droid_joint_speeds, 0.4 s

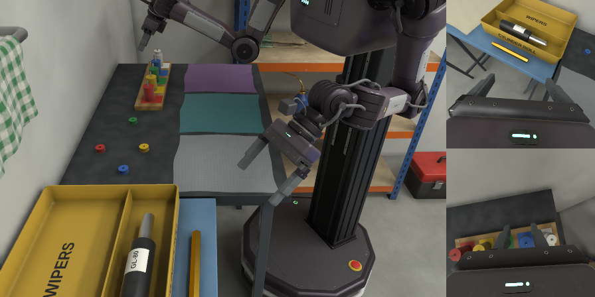R joints 12 12 35 103 68 -95 -72, 422 -568 931, 40 -24 -88, -51 -86 0, 44. L joints -24 -8 18 136 -34 -64 17, 443 261 933, 71 0 -71, 0 -100 0, 110. Torso joints 756. Base. Camera 773 734 1422, -38 -72 -58, -89 46 1

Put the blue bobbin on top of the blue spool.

[-0.03, -0.22, -0.43, 0.17, 0.00, 0.14, 0.14, 0.60, 0.00, 0.00, 0.00, 0.00, 0.00, 0.00, 0.00, 0.00, 0.000, 0.000, 0.000, 0.000]
